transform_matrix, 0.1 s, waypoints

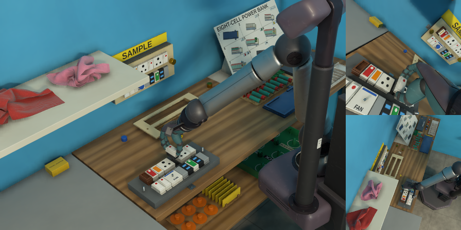R 376 357 90, 1 0 -100, 97 23 1, 40, tips 15 20 124, 23 75 125, 6 76 125, -10 43 56, -22 41 51. Base. Camera -785 955 1148, 73 -38 -57, -50 -87 -5
matrix: -0.233 0.972 0.006 0.376 0.972 0.233 -0.001 0.357 -0.002 0.006 -1.000 0.090; gripper: 0.040; thumb: 0.015 0.020 0.124; index: 0.023 0.075 0.125; middle: 0.006 0.076 0.125; ring: -0.010 0.043 0.056; little: -0.022 0.041 0.051
base: 0.000 0.000 0.000

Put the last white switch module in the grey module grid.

matrix: -0.236 0.972 0.001 0.375 0.972 0.236 0.000 0.357 -0.001 0.001 -1.000 0.089; gripper: 0.026; thumb: 0.016 0.035 0.122; index: 0.023 0.068 0.124; middle: 0.006 0.068 0.123; ring: -0.010 0.042 0.056; little: -0.021 0.041 0.051
base: 0.000 -0.001 0.000
